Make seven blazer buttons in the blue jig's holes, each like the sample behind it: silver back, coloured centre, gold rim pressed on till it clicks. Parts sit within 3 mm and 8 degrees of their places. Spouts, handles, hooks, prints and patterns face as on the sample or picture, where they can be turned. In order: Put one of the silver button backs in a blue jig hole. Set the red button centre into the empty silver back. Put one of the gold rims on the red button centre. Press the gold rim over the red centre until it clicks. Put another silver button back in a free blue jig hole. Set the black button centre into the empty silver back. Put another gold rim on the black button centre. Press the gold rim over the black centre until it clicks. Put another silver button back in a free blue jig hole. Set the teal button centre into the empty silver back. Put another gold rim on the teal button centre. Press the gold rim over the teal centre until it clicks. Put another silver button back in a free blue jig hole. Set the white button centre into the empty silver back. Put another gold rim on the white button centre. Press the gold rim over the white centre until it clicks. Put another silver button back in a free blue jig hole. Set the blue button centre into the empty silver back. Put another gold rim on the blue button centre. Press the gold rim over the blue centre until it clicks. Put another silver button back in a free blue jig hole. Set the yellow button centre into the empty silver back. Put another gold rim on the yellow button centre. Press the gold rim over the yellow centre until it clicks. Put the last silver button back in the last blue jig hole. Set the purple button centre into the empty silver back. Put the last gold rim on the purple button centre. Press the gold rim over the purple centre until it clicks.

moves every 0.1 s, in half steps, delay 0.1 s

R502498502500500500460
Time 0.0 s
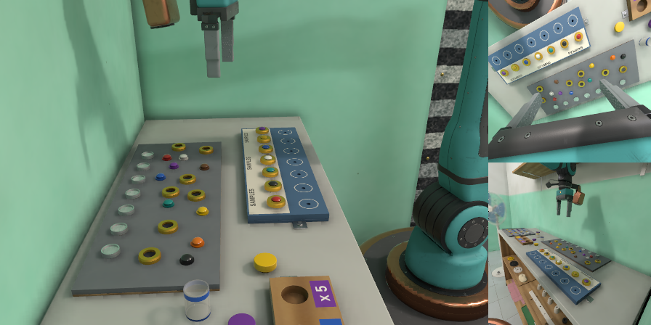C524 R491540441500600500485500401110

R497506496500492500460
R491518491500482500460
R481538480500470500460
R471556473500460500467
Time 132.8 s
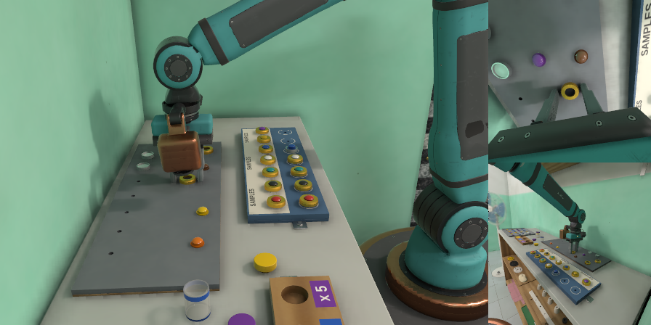C524 R471597449500600500600500503033

R502498500500500500490
R502498500500500500490
R502498500500500500490
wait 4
R502474500
R506452502
R522438513
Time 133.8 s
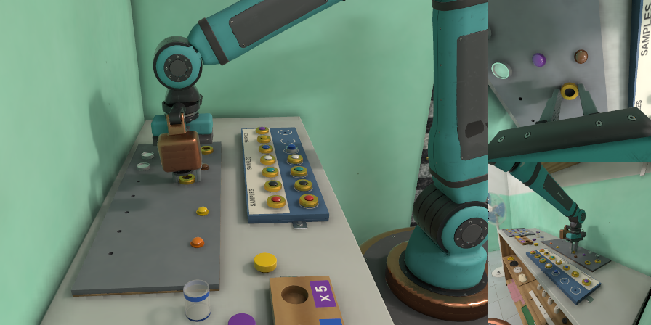C524 R471597449500600500600500503032

R543440527
R575454546
R600470561
R616482572
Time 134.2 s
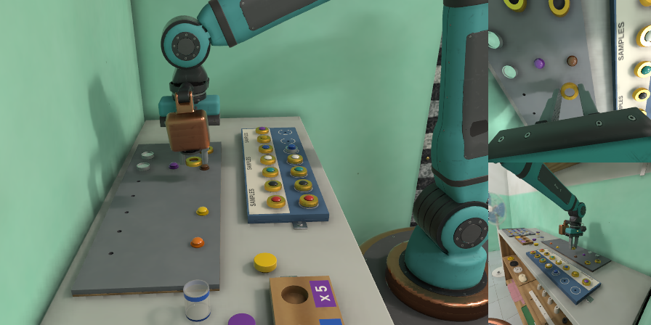C524 R476588452500600500600500503032

R624492576
R626496576500500500500
R628498576
R627498576
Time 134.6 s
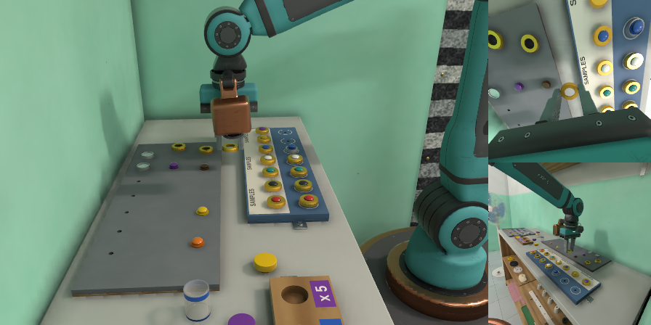C524 R495586464500600500600500503032

R625500574
R616502570
R604504562
R580506549
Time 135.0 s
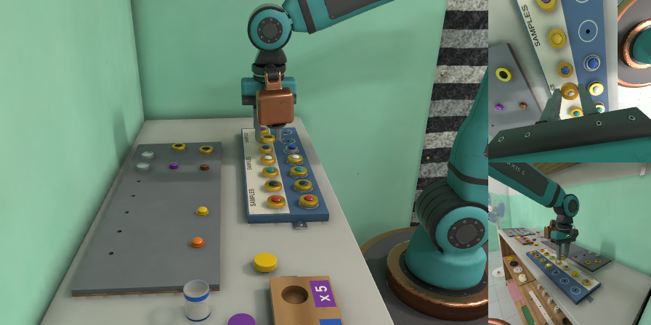C524 R515586476500600499600500503032

R559506534
R533504521
R518502511
hold
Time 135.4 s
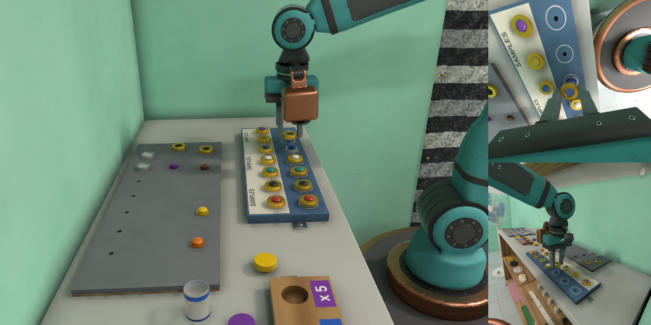C524 R526588482500600500600500503032

hold
hold
hold
R502514498
R502530498
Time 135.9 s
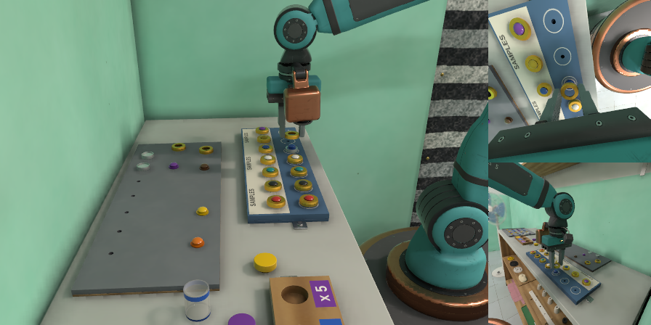C524 R526588483500600500600500503032

R502538498
R502536500
R502526500
R502518500
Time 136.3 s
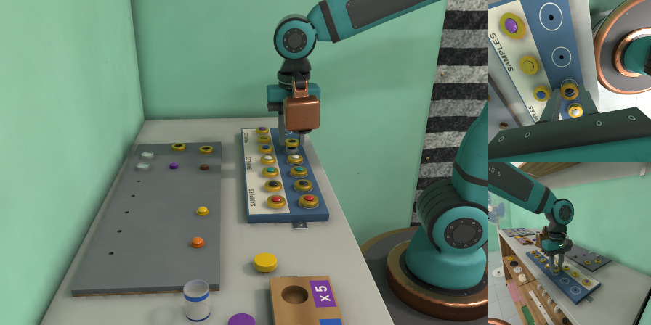C524 R526593483500600500600500503032

hold
hold
hold
R502500500500500500510
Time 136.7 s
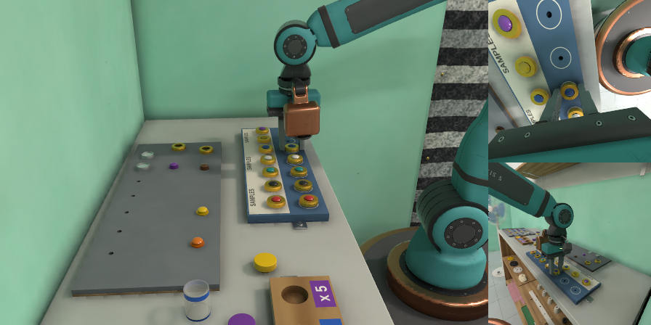C524 R526595483500600500600500503032

R502500500500500500509
hold
hold
R502496500
R502484500
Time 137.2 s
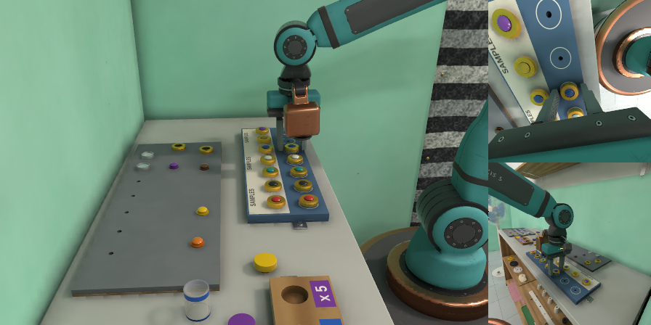C524 R527596483500600500600500503041

R502474500
R502476500
R500484500
hold
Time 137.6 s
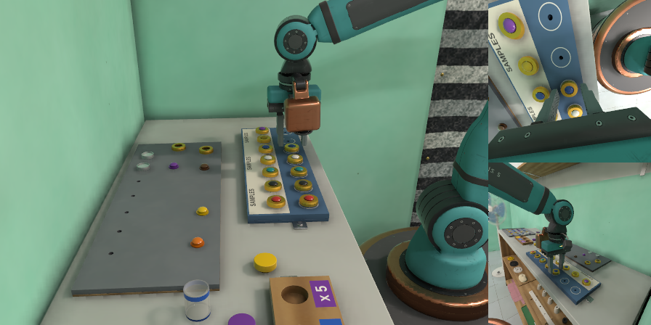C524 R527593483500600500600500503041

R500496500
hold
R502498500500500500481
hold
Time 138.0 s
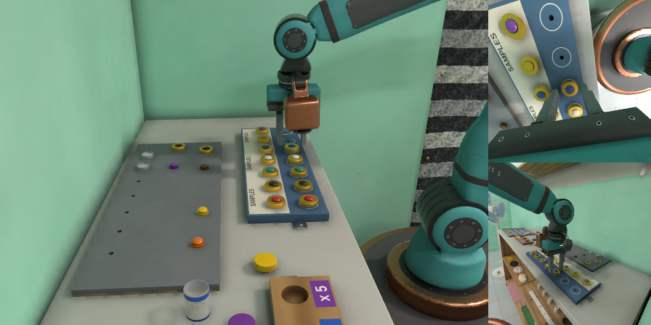C524 R526592483500600500600500503039

hold
hold
R502502500
R502512500
R502524500
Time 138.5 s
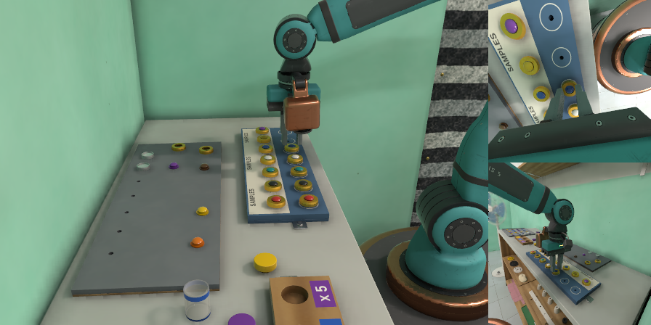C524 R526593483500600500600500503022

R502534498
R502534498
R502534498
hold
hold
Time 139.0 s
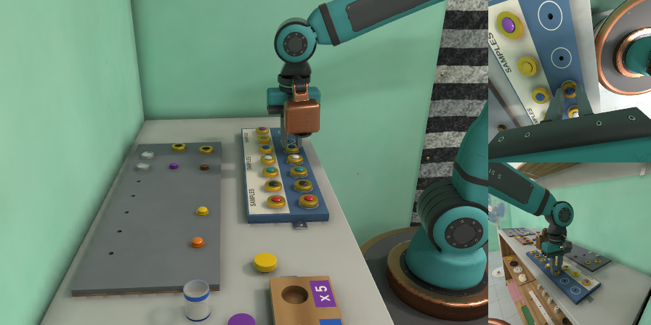C524 R526594483500600500600500503022

hold
R502498498
R498468498
R482452493
R458444489
R427458482
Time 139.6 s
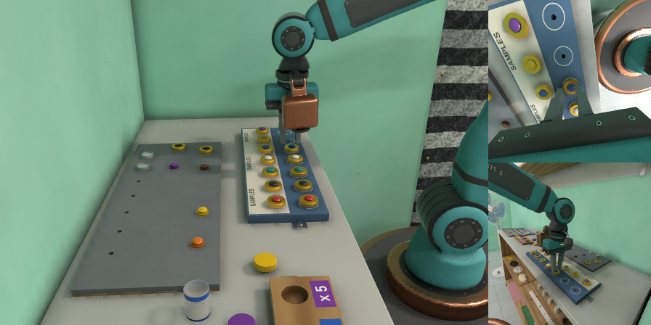C524 R525590482500600500600500503022

R397474477500500500515
R379488472
R371494470
R371496468
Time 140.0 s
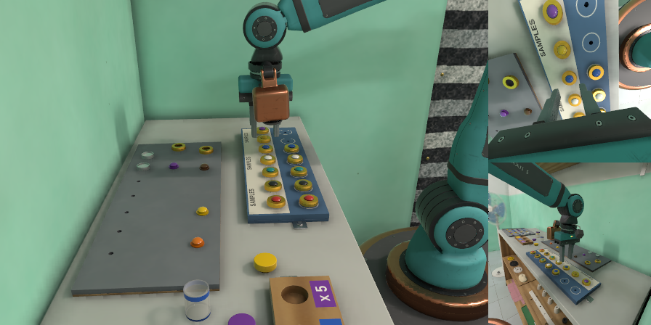C524 R509586479501600500600499503037

R371498468500500502500
R369498468
R369498468
R369498470
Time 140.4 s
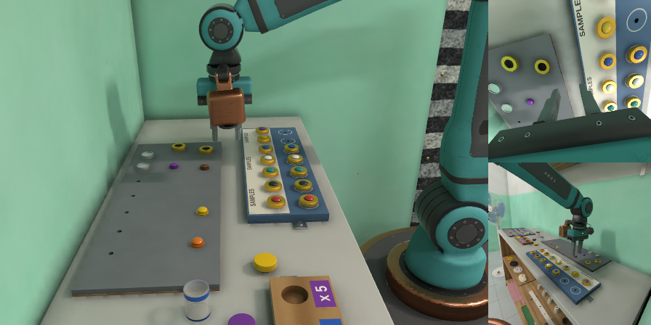C524 R487586474500600500600500503037

R369498468
R369500470
R371502470
R381506472
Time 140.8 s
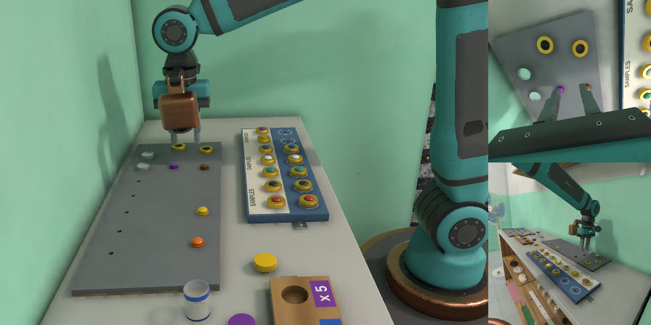C524 R466586469500600500600500503037

R393510475
R417512479
R440514486
R466510493
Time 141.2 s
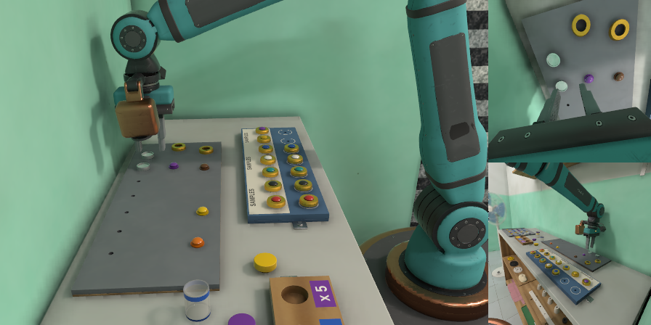C524 R449588465500600500600500503037

R486504498
hold
hold
hold
R500516502
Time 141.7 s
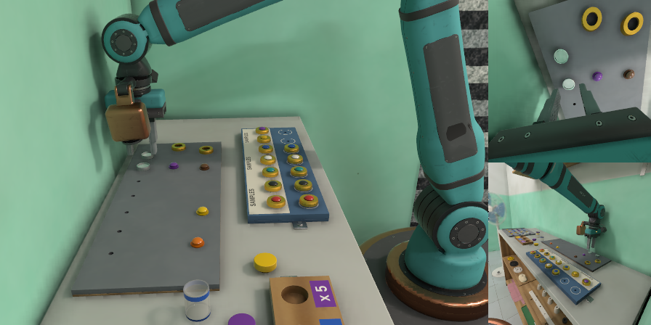C524 R446589464500600500600500503037

R498532502
R498542502
R498538500
R502526500
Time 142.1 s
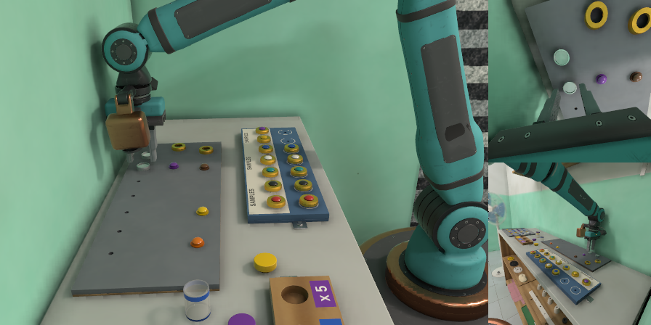C524 R446594464500600500600500503037

R502518500
hold
hold
hold
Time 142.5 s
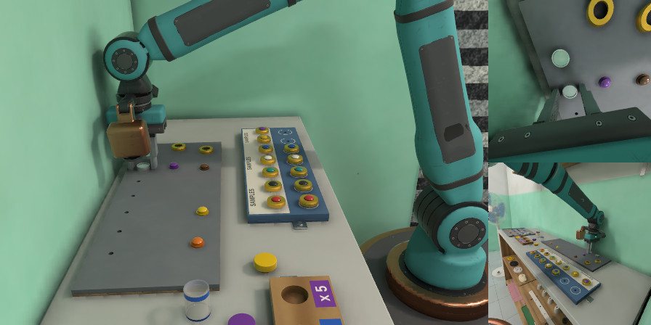C524 R446597464500600500600500503037

R502498502500500500463
hold
hold
hold
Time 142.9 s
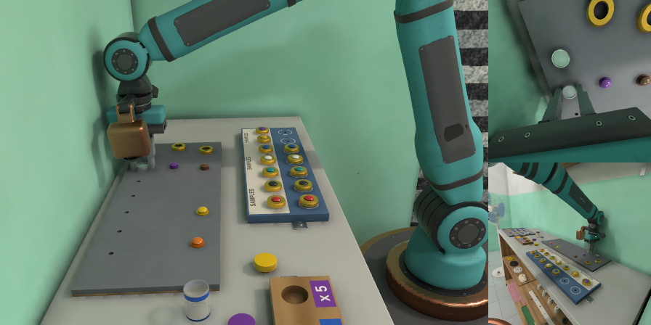C524 R446597464500600500600500503026

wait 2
R502474500
R506452502
R522432509
R545430520
R579444533
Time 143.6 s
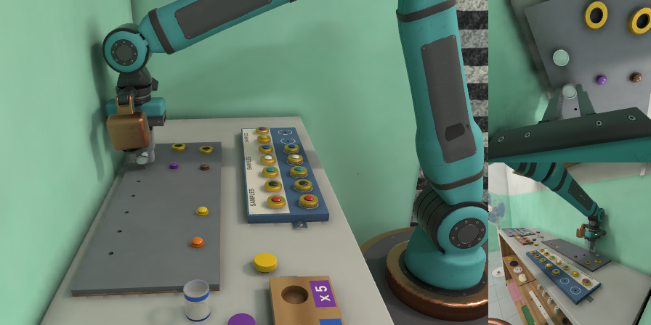C524 R446592464500600500600500503026

R607462546
R624478552
R632488554
R634494557
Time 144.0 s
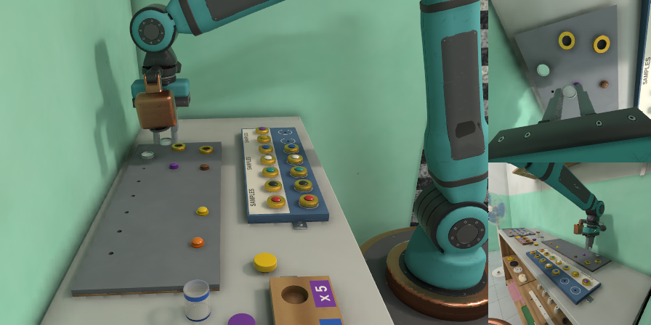C524 R461585470500600500600500503026

R634496555
R634498555
R634498555
R634498557
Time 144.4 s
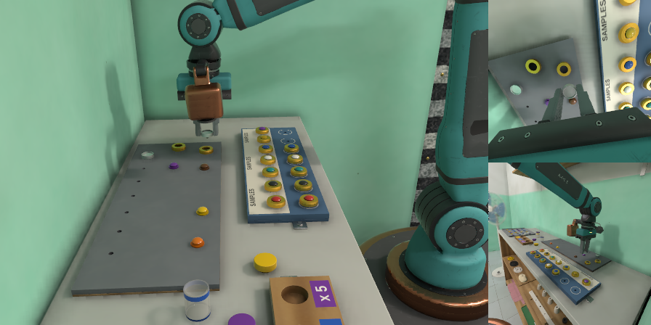C524 R482584479500600500600501503026

R634498557
R634500557
R632504555
R624510550
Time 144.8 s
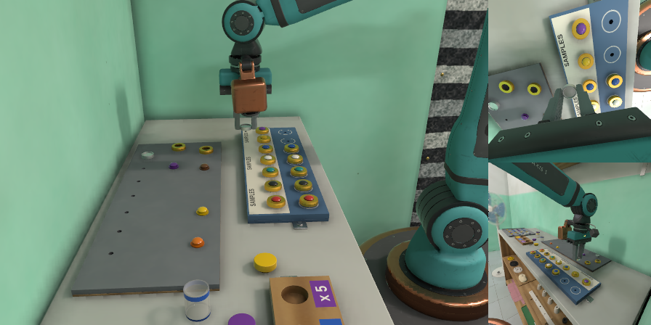C524 R503585488500600500600500503026

R611514544
R587518535
R561520526
R535514515
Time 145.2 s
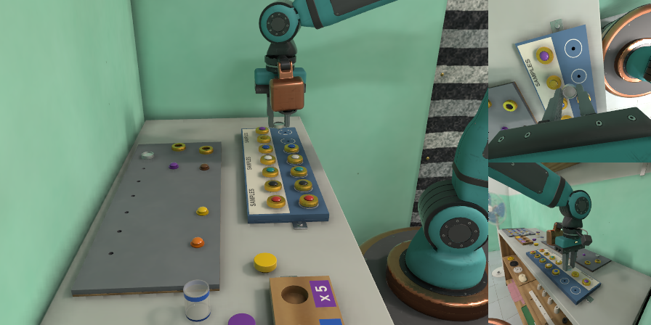C524 R522587496499600500600501503026

hold
hold
hold
hold
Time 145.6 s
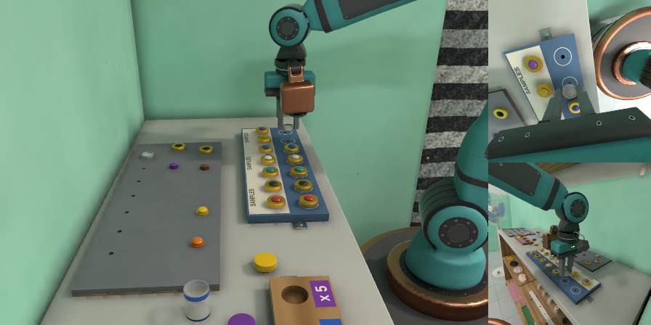C524 R526589498500600500600500503026

R502516498
R502532498
R502540498
R502534498
R504526498
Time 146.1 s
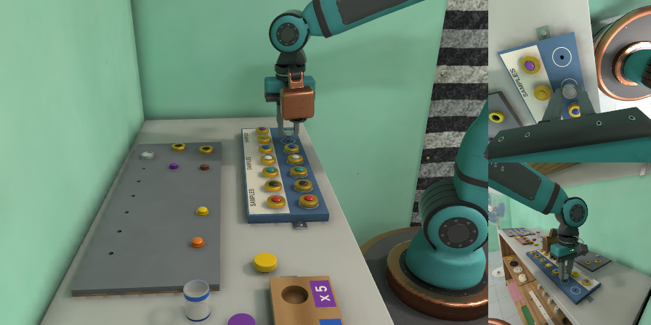C524 R526593498500600500600500503026

R502518498
R502510500
hold
hold
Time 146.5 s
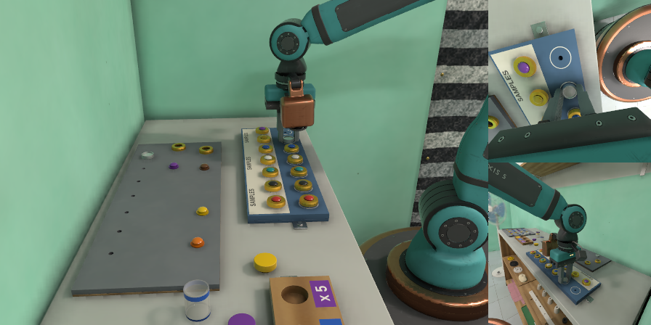C524 R526597498500600500600500503026

R502500500500500500511
hold
hold
hold
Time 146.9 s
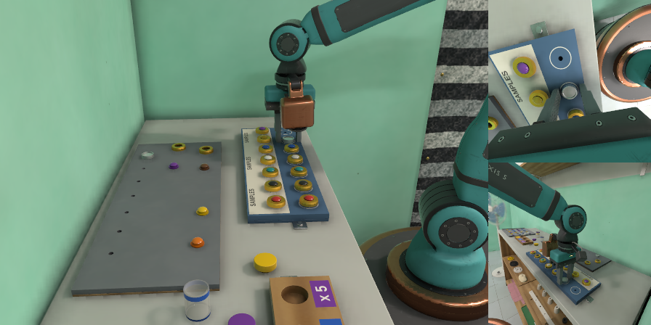C524 R526597498500600500600500503037

R502494500
R502480500
R500462496
R491448480
R477442455
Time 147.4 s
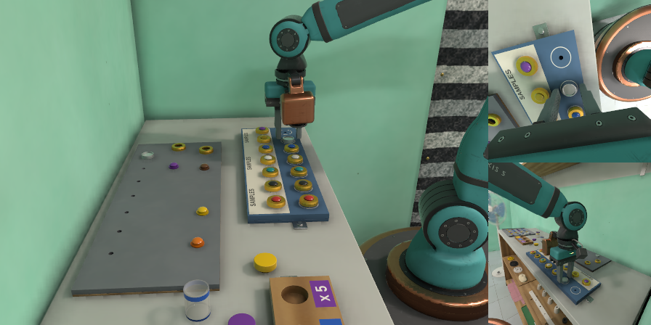C524 R526594497500600500600500503037

R458454423
R443468396500500500489
R434482378
R430490370
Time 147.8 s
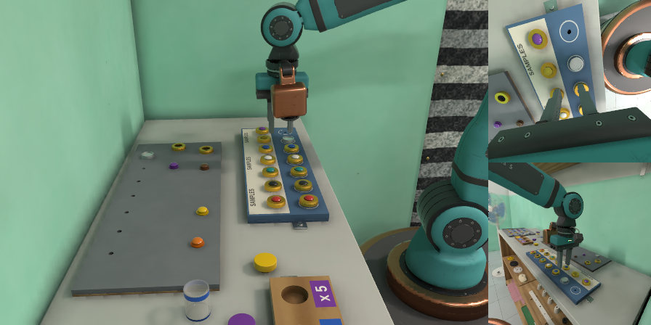C524 R519587485500600501600500503026

R430496368
R428498366
R428500366
R428498366
